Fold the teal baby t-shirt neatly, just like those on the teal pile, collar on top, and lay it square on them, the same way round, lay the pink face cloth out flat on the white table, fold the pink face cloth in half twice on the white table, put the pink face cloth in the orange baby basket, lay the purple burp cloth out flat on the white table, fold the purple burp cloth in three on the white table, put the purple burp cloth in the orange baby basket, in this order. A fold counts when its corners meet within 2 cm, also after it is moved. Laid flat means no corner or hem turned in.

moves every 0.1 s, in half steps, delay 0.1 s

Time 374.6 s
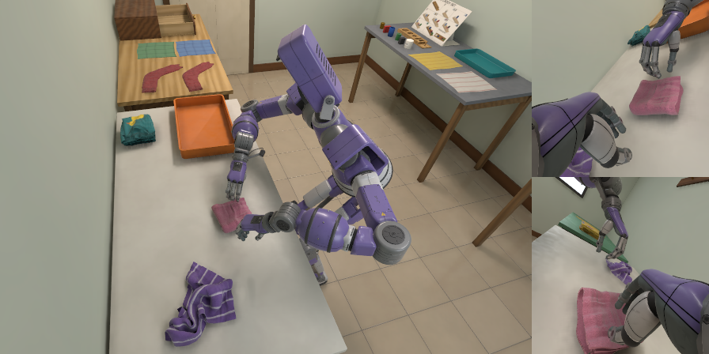C546 R490740456494594467481467408030t515524624i521569625m504569625r487570621e501715568 L506733404494600504593508463025t514473625i521433625m504433625r487432622e600680366

hold
hold
hold
R499500494503502499500t500496500i500505500m500505500r500504500
R498502489506504499500t500490500i500510500m500510500r500510500
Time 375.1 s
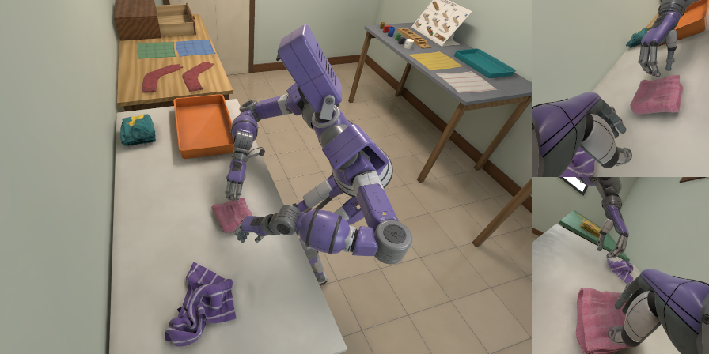C546 R490740456495595469481469407030t515524624i521569625m504569625r487570621e500715567 L506732403493600504592508461025t514473625i521433625m504433625r487432622e600680366

R493502481508506498500t500485500i500515500m500515500r501513500
R491504477510508499500t500485500i500515500m500515500r501514500
R491506473513510499500r500510500
R490508472516510498500
